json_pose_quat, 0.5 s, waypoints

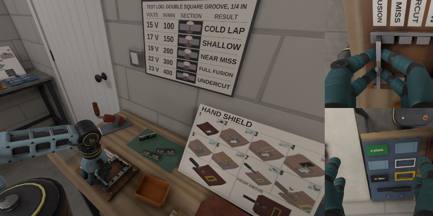R 274 -385 1116, 0 0 -100, 0 100 0, 112, tips 19 -66 131, 19 66 131, -19 66 131, -19 -66 131. L 233 470 864, -5 2 -100, 100 8 -5, 1, tips 19 8 130, 19 -9 131, -19 -9 131, -19 8 131. Base. Head 40 33. Camera 119 58 1410, 64 54 -55, 64 -77 0
{"right": {"position": [0.274, -0.385, 1.116], "rotation": [0.001, 0.000, -1.000, 0.000], "gripper": 0.112, "thumb": [0.019, -0.066, 0.131], "index": [0.019, 0.066, 0.131], "middle": [-0.019, 0.066, 0.131], "ring": [-0.019, -0.066, 0.131]}, "left": {"position": [0.233, 0.470, 0.864], "rotation": [0.027, -0.680, -0.733, 0.009], "gripper": 0.001, "thumb": [0.019, 0.008, 0.130], "index": [0.019, -0.009, 0.131], "middle": [-0.019, -0.009, 0.131], "ring": [-0.019, 0.008, 0.131]}, "base": [0.000, 0.000, 0.000], "head": [0.697, 0.576]}

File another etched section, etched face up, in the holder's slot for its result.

{"right": {"position": [0.275, -0.386, 1.116]}, "left": {"position": [0.231, 0.472, 0.858], "rotation": [-0.003, -0.681, -0.732, 0.037], "gripper": 0.000, "thumb": [0.019, -0.001, 0.126], "index": [0.019, 0.006, 0.124], "middle": [-0.019, 0.006, 0.124], "ring": [-0.019, -0.007, 0.123]}}
